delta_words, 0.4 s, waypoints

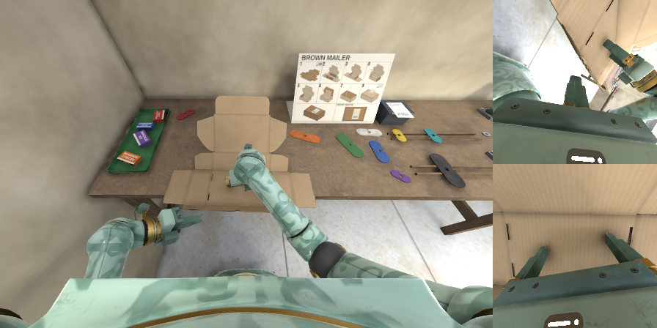R -5 550 311, -7 95 32, 98 0 21, 110. L -158 531 161, 67 63 40, 54 -78 32, 0. Base. Head 0 54. Camera 568, 0 81 58, 100 0 0

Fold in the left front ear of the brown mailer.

R down 10 near 1 tipnear 1 ccw 1 open 1 L left 44 up 4 away 30 tipnear 1 cw 2 tipleft 1 B500500500 E501500
